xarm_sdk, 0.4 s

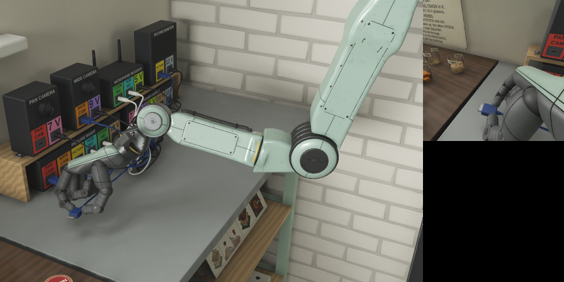R 606 302 49, -7 54 -84, 99 12 0, 6, tips 22 38 129, 24 72 132, 8 54 75, -14 52 67. Base. Camera -47 1004 707, 39 -80 -46, -90 -45 2
arm.set_servo_cartesian([605.8, 301.8, 49.0, -179.8, -32.8, 97.0])
arm.set_gripper_position(46)
arm.move_thumb(21.9, 37.7, 129.0)
arm.move_index(23.8, 71.8, 132.2)
arm.move_middle(8.1, 54.3, 75.4)
arm.move_ring(-14.0, 52.3, 66.8)
base.move(0.0, 0.0, 0.0)

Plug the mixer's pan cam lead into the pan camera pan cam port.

arm.set_servo_cartesian([603.3, 317.2, 49.1, -179.9, -32.7, 97.0])
arm.set_gripper_position(0)
arm.move_thumb(27.1, 67.6, 111.4)
arm.move_index(30.8, 43.8, 112.0)
arm.move_middle(8.1, 54.2, 75.2)
arm.move_ring(-13.5, 52.5, 66.6)
